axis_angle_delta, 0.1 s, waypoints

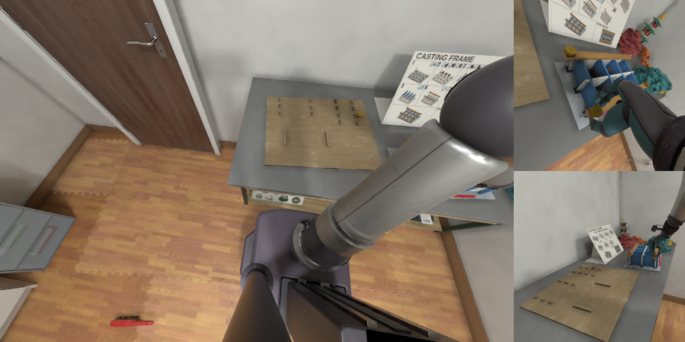R 333 -405 121, -1 1 -100, 72 -70 -2, 33, tips 15 22 124, 24 71 125, 6 71 125, -10 41 66, -21 39 59. Base. Camera 3 161 672, 44 6 -90, 14 -99 0

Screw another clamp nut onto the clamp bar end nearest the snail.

position: 0.0 -0.1 0.1; rotation: -0.01 -0.03 1.00 34.2; gripper: 3.4; thumb: 0.0 0.0 0.0; middle: 0.0 -0.1 0.0; ring: 0.0 0.0 0.1; little: 0.0 0.1 -0.1
base: 0.0 0.0 0.0
